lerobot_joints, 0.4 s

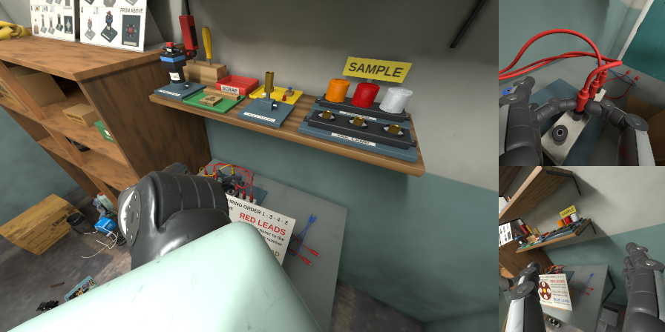R joints -16 51 51 142 -53 29 -165, 407 -221 576, 51 86 -7, 80 -50 -34, 126, tips 0 -75 145, 23 74 147, 0 74 147, -23 74 147. L joints -34 45 36 57 -68 46 93, 313 593 116, 84 -43 -32, -42 -90 12, 9, tips 0 12 128, 23 -78 145, 0 -14 131, -23 -77 145. Torso joints 939. Base. Head 61 43. Camera 91 73 811, 35 64 -68, 88 -48 0
{"right_j1.pos": -15.6, "right_j2.pos": 51.1, "right_j3.pos": 51.2, "right_j4.pos": 141.9, "right_j5.pos": -53.3, "right_j6.pos": 29.2, "right_j7.pos": -165.4, "right_grip.pos": 100, "right_thumb_x.pos": 0.0, "right_thumb_y.pos": -75.3, "right_thumb_z.pos": 145.1, "right_index_x.pos": 23.0, "right_index_y.pos": 73.6, "right_index_z.pos": 146.7, "right_middle_x.pos": 0.0, "right_middle_y.pos": 73.6, "right_middle_z.pos": 146.7, "right_ring_x.pos": -23.0, "right_ring_y.pos": 73.6, "right_ring_z.pos": 146.7, "left_j1.pos": -34.0, "left_j2.pos": 45.1, "left_j3.pos": 36.4, "left_j4.pos": 57.0, "left_j5.pos": -67.7, "left_j6.pos": 45.6, "left_j7.pos": 93.2, "left_grip.pos": 7, "left_thumb_x.pos": 0.0, "left_thumb_y.pos": 12.0, "left_thumb_z.pos": 127.6, "left_index_x.pos": 23.0, "left_index_y.pos": -77.6, "left_index_z.pos": 145.4, "left_middle_x.pos": 0.0, "left_middle_y.pos": -14.5, "left_middle_z.pos": 130.9, "left_ring_x.pos": -23.0, "left_ring_y.pos": -77.4, "left_ring_z.pos": 145.4, "t1.pos": 938.8, "forward.pos": 0.0, "left.pos": 0.0, "turn_left.pos": 0.0, "pan.pos": 61.1, "tilt.pos": 43.1}

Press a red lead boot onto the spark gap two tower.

{"right_j1.pos": -15.5, "right_j2.pos": 51.2, "right_j3.pos": 51.1, "right_j4.pos": 142.0, "right_j5.pos": -53.2, "right_j6.pos": 29.0, "right_j7.pos": -165.3, "right_grip.pos": 100, "right_thumb_x.pos": 0.0, "right_thumb_y.pos": -75.3, "right_thumb_z.pos": 145.1, "right_index_x.pos": 23.0, "right_index_y.pos": 73.6, "right_index_z.pos": 146.8, "right_middle_x.pos": 0.0, "right_middle_y.pos": 73.6, "right_middle_z.pos": 146.8, "right_ring_x.pos": -23.0, "right_ring_y.pos": 73.6, "right_ring_z.pos": 146.8, "left_j1.pos": -33.0, "left_j2.pos": 45.8, "left_j3.pos": 34.2, "left_j4.pos": 54.9, "left_j5.pos": -67.2, "left_j6.pos": 46.8, "left_j7.pos": 92.4, "left_grip.pos": 0, "left_thumb_x.pos": 0.0, "left_thumb_y.pos": 0.0, "left_thumb_z.pos": 120.6, "left_index_x.pos": 23.0, "left_index_y.pos": -77.5, "left_index_z.pos": 145.5, "left_middle_x.pos": 0.0, "left_middle_y.pos": 5.6, "left_middle_z.pos": 117.8, "left_ring_x.pos": -23.0, "left_ring_y.pos": -77.3, "left_ring_z.pos": 145.4, "t1.pos": 938.5, "forward.pos": 0.0, "left.pos": 0.0, "turn_left.pos": 0.0, "pan.pos": 61.0, "tilt.pos": 43.1}
